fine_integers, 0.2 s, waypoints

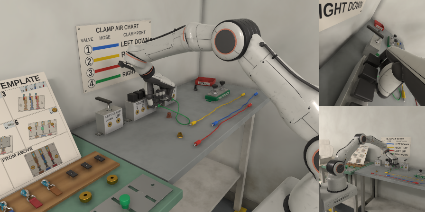R 780 -99 26, 2 0 -100, 9 -100 0, 0, tips 17 55 152, 26 81 156, 9 64 89, -14 61 80, -31 59 72. Base. Camera -45 627 479, 69 -62 -38, -67 -74 0
78029,-9889,2630,-31349,-1442,-364,0,1652,5543,15219,2587,8065,15557,941,6402,8881,-1424,6124,7953,-3097,5921,7219,0,0,0

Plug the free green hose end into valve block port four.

78975,-9457,2395,-31377,-1721,-198,0,2894,7972,13764,3188,5463,13864,943,6405,8872,-1445,6167,7917,-3034,5918,7222,-18,-6,-2
